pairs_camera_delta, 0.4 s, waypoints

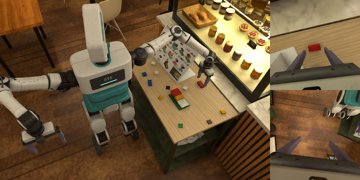R -421 275 1050, 2 60 80, 92 -33 23, 128. L 526 -71 1666, 2 61 80, 34 75 -57, 84. Base. Camera 2146, -2 -60 -80

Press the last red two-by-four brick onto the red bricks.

R: position x=+0 y=+0 z=+0 | L: position x=+4 y=-3 z=+4 rotation rx=+0.1 ry=-0.9 rz=-1.4 | base forward=+0 left=+0 turn_left=+0.0
